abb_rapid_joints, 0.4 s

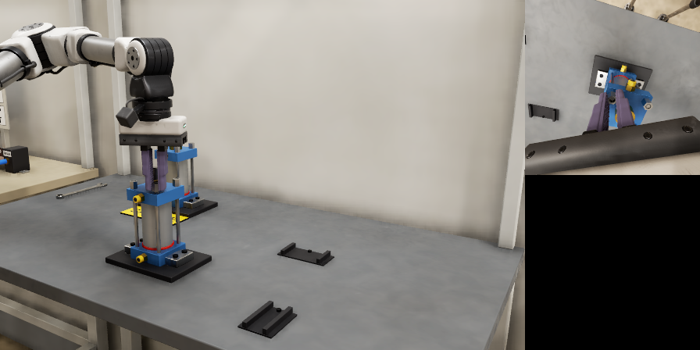R joints -28 107 81 129 71 87 -130, 516 -230 171, 0 0 -100, -46 89 0, 12. Torso joints 675. Base. Camera -179 -897 430, 82 52 -25, 53 -85 0
MoveAbsJ [-27.7,106.9,80.6,129.1,71.0,86.6,-129.6], vmax, fine, tool0;
g_MoveTo 12.2;
Set_torso [674.7];
Set_base [0.0,0.0,0.0];

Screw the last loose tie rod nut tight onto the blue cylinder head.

MoveAbsJ [-26.3,99.9,77.5,129.2,74.6,93.3,-76.0], vmax, fine, tool0;
g_MoveTo 0.2;
Set_base [0.0,-0.1,0.0];
